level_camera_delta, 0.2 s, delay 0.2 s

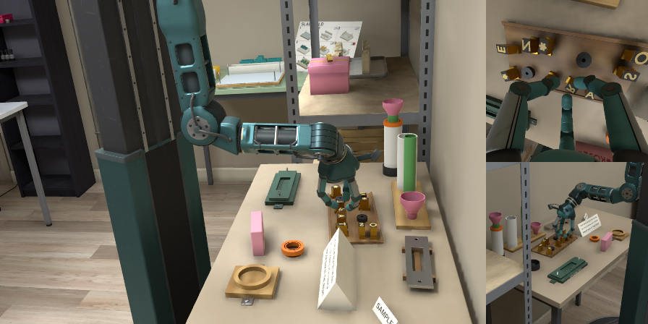R 192 588 1164, 11 97 21, -47 24 -85, 25, tips 0 -21 152, 18 10 152, -18 10 152. Base. Camera 647, -4 36 93, 99 10 0

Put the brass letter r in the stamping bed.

R498516502500501500497t500503500i498499500m502499500 B500500500
